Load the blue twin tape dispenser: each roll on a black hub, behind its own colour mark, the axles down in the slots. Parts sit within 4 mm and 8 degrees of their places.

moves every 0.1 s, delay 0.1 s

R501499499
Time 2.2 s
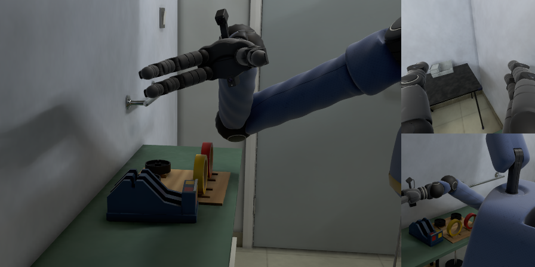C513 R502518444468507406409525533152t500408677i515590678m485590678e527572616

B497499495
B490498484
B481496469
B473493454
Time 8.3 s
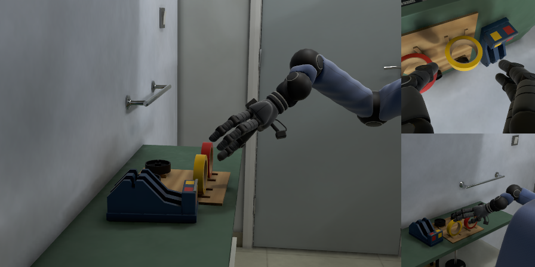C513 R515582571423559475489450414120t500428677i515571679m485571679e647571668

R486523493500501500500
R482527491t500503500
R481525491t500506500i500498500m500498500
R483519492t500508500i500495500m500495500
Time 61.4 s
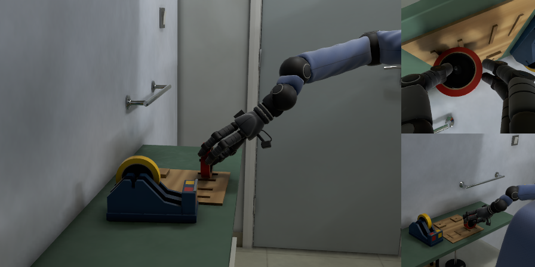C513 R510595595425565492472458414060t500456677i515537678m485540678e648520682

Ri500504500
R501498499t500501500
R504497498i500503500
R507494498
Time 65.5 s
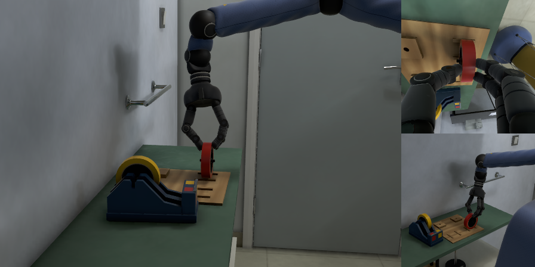C513 R507586605513591461599484495020t500478676i515521678m485520678e602478654

R501494498500499499500
R500488496502498498500m500488496
R496477488506495498500
R494468480511491498500e473460460
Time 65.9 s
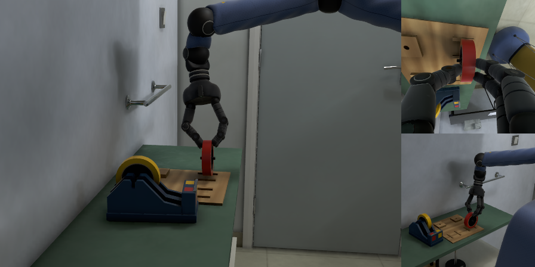C513 R506581602517593467598482499020t500478676i515521678m485520678e599474650

R491463474515487499500e469445445
R490463470518485500500e470447439
R490464468520484501500e470454435
R489463466522482502500e472456429
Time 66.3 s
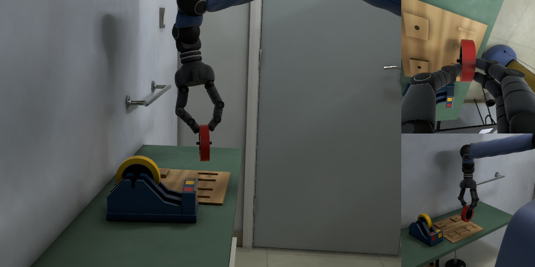C513 R502568592520598491597481513020t500478676i515521678m485520678e588452627

R488461463524481502500
R487460458524478502500
R486461453523474503500
R484466448519470505500
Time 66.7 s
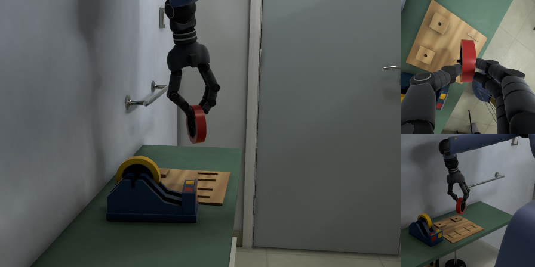C513 R496552577512595529590477537020t500478676i515521678m485520678e580434594

R483472445515467505500e500470437
R483478445512465505500e505470442
R482482445510465505500e508475452
R482490444507466504500e505485464
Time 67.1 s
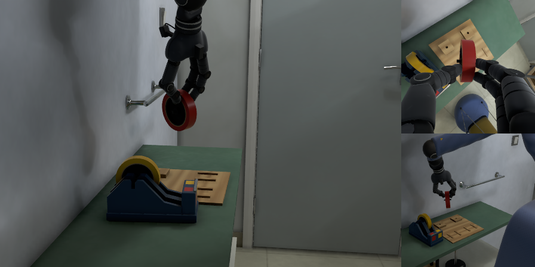C513 R487542552483587546560472575020t500478676i515521678m485520678e583421570

R481498444505467502500
R480506445504469500500
R481513446504472500500e486514487
R482518454503477500500e481522495
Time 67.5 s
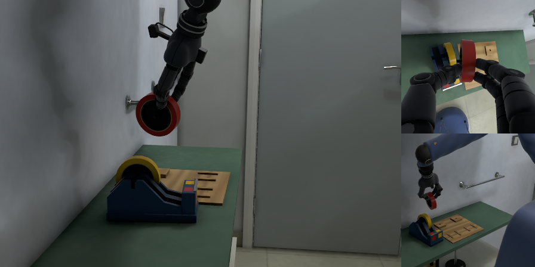C513 R478546529465585540523467591020t500478676i515521678m485520678e581421559

R482523465502482500500
R484527479501488500500
R486529490500494501500e481527501
R490524496e482527507
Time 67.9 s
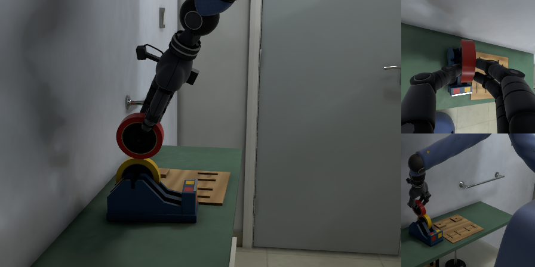C513 R471558521460584536510465593020t500478676i515521678m485520678e574430556

R494516499
R497506500
hold
hold
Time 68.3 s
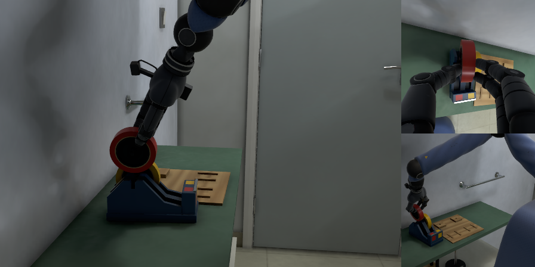C513 R470561522459584536510465593020t500478676i515521678m485520678e571434557

R501499499
hold
hold
hold
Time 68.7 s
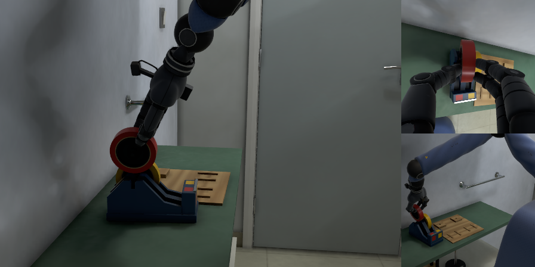C513 R470561522459584535510465593020t500478676i515521678m485520678e571434558

R501499500
hold
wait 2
R501499499
R501501500
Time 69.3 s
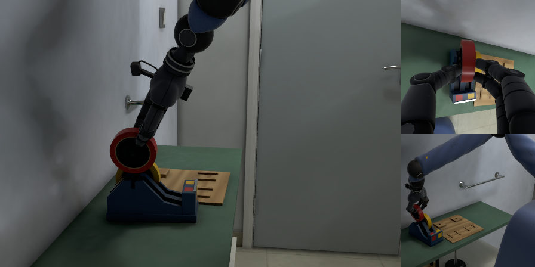C513 R470561522459584535510465593020t500478676i515521678m485520678e571434558

R501503501499500500500
R500504501
R500504501499499500500
R501504500499499500500
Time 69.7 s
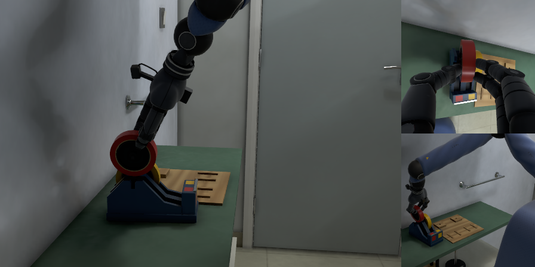C513 R470564523459585534509467594020t500478676i515521678m485520678e570435560

R501503500
R501503498
R501502496
R501501494
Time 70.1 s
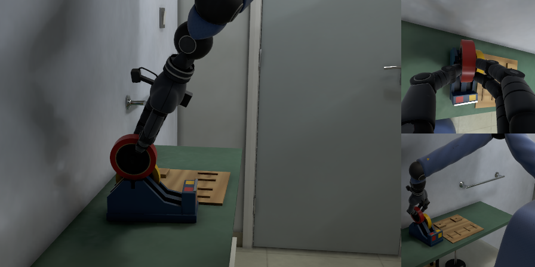C513 R470566522459585533509467594020t500478676i515521678m485520678e570436560

R501500496498500500500
R501499501495500501500
R501499505493500501500
R501500507493500500500
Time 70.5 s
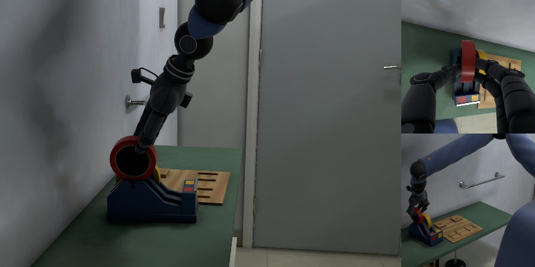C513 R470566523459587527509474596020t500478676i515521678m485520678e570437566

R501500506493500500500
R501499505493500501500
R501500504494500501500
R501501504495500500500
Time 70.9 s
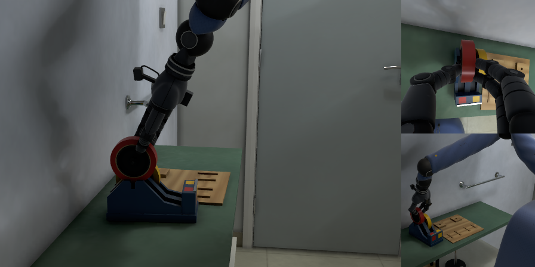C513 R470567525458589520510482598020t500478676i515521678m485520678e572438576

hold
hold
hold
hold
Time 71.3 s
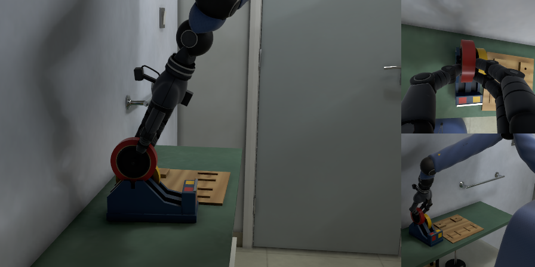C513 R470567526459589518510485598020t500478676i515521678m485520678e572439579

R501502500
R501507502499500500500
R501513501
R501517501499500501500
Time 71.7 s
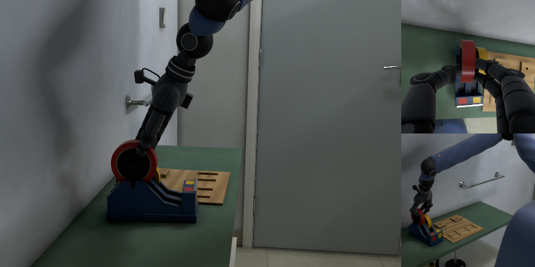C513 R470570526459589517510486598020t500478676i515521678m485520678e571441580

R501518499
R500517499
R501514498
R501511499
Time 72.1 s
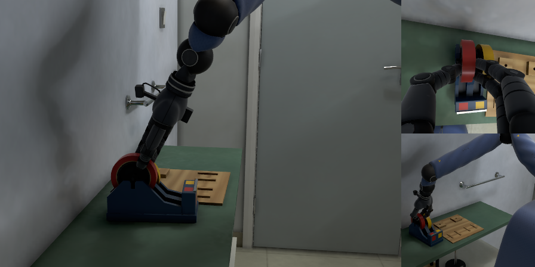C513 R470578527458589517510486599020t500478676i515521678m485520678e568445581

R501507499
R501505499
hold
hold
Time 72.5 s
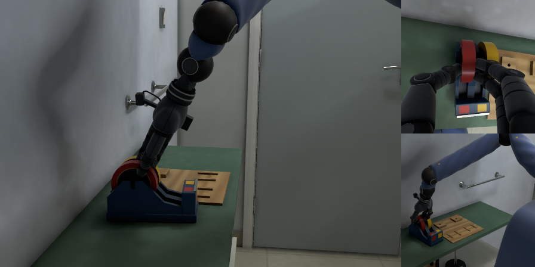C513 R470581527458589517510486599020t500478676i515521678m485520678e567447581

R501499499
hold
Rt500512496i500492497m500491497
R501499498t500504499i500497499m500497499
R501498498t500499500i500501500m500501500e499500497
R502496498t500498500i500502500m500502500
R503493498t500497500i500503500m500503500
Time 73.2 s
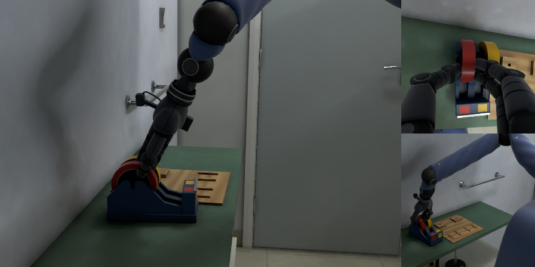C513 R470581526458589517510486599022t500476677i515522678m485521678e568446580

R506488498i500503500
R509481499t500497500i500503500m500503500
R516467499t500489500i500511500m500512500
R521456499t500482500i500518500m500519500
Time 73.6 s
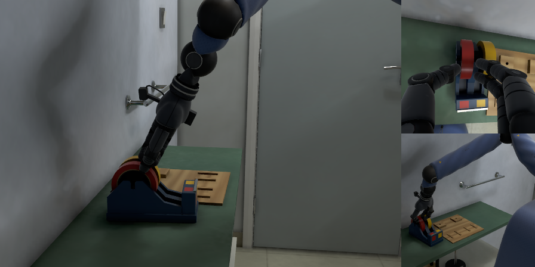C513 R473575526458589517510486599029t500473677i515525678m485524678e572440582

R520456499t500476500i500524500m500525500
R516466500500500499500t500483500
R508481499e508489501
R503494499
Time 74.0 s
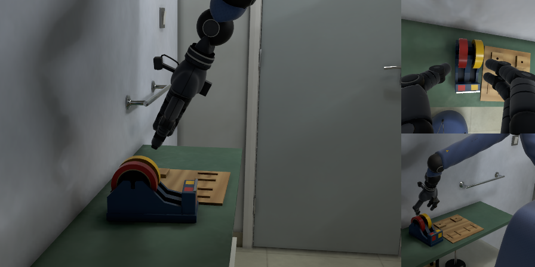C513 R481559527458589516509487599077t500449677i515549679m485549678e579431585

hold
hold
hold
hold
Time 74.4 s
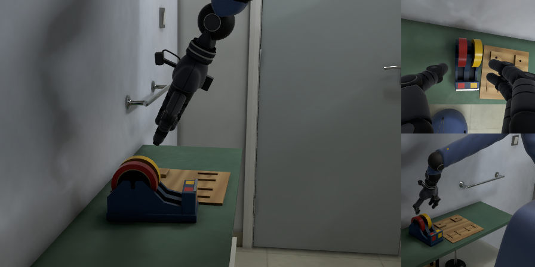C513 R481559526458589516509486599079t500448677i515550678m485551678e579430584

R501498498
R501498498
hold
hold
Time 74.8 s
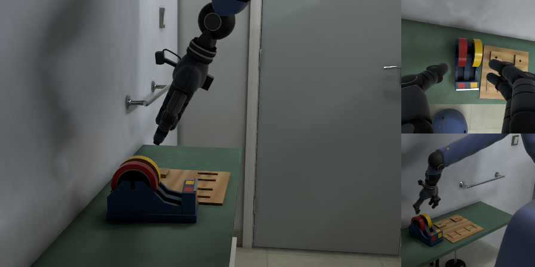C513 R481559526458589516509486599079t500448677i515550678m485551678e579430584

hold
hold
hold
hold
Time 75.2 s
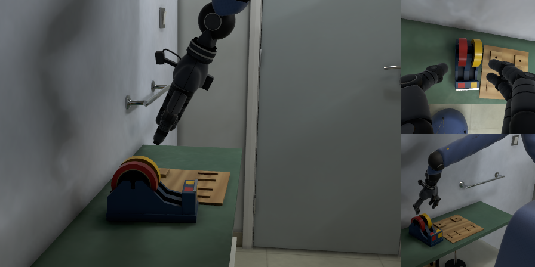C513 R481559526458589516509486599079t500448677i515550678m485551678e579430584

hold
hold
hold
hold
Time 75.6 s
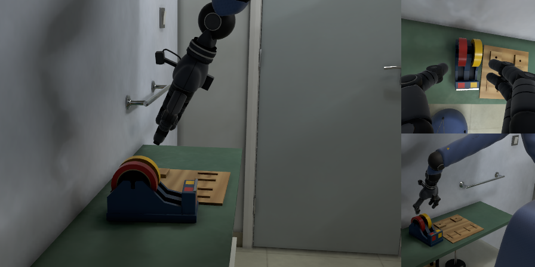C513 R481559526458589516509486599079t500448677i515550678m485551678e579430584

done
